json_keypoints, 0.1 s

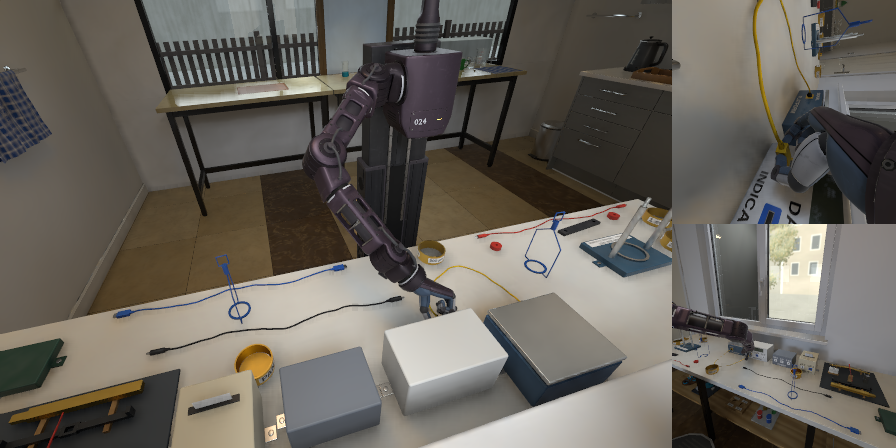R 580 -177 35, 64 -1 -77, 1 100 0, 5, tips 13 27 91, 16 50 91, 5 38 53, -8 37 47, -18 35 43. Base. Camera 925 -493 616, -79 19 -58, 26 97 -4
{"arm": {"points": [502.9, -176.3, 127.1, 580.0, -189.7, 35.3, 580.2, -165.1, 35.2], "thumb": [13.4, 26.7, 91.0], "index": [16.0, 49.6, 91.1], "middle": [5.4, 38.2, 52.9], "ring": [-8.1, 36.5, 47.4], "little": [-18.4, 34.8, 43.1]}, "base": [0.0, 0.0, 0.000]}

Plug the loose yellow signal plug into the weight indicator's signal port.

{"arm": {"points": [508.1, -177.7, 126.9, 585.3, -189.1, 35.3, 585.6, -169.1, 35.2], "thumb": [18.3, 52.6, 73.0], "index": [21.0, 26.6, 72.2], "middle": [5.4, 38.3, 53.3], "ring": [-8.2, 36.6, 47.2], "little": [-18.0, 34.8, 44.0]}, "base": [-0.2, 0.1, 0.000]}
